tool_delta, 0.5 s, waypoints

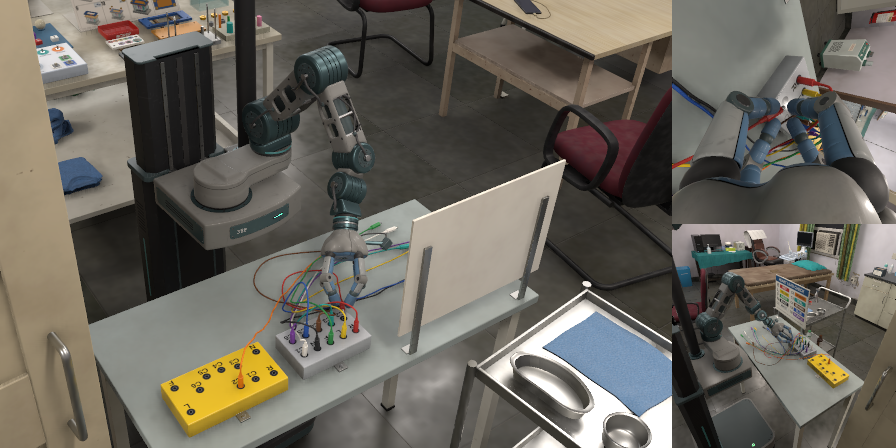R 73 1223 1356, -1 64 -77, -72 -54 -44, 20, tips 0 -21 157, 19 0 157, 0 19 157, -20 0 157. Base. Camera 1289, 3 60 80, 100 -5 0

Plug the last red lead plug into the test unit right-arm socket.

R495495502500500500499t500503500i498500501m500498501r501500501 B500500500
